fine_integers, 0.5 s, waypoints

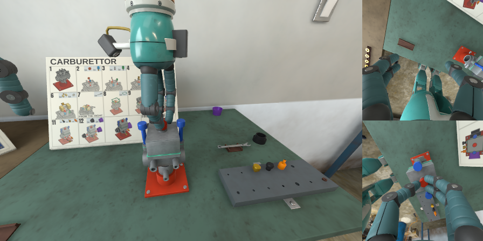R 401 -7 179, 0 0 -100, 96 -29 0, 7, tips 0 -13 145, 12 12 147, -12 12 147. L 369 239 221, 0 -1 -100, 35 -94 1, 95, tips 0 56 146, 12 -55 147, -12 -56 147. Base. Head -9 29. Camera 198 -13 284, 87 -13 -48, -15 -99 0
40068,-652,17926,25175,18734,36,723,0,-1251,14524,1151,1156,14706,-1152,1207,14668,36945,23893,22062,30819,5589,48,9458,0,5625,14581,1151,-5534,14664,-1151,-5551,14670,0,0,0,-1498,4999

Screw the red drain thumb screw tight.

40261,-550,17787,31226,3251,28,0,0,-851,14324,1151,738,14474,-1152,726,14503,36946,23878,22068,30819,5588,49,9461,0,5636,14580,1152,-5518,14678,-1151,-5586,14660,7,28,10,-1472,4990
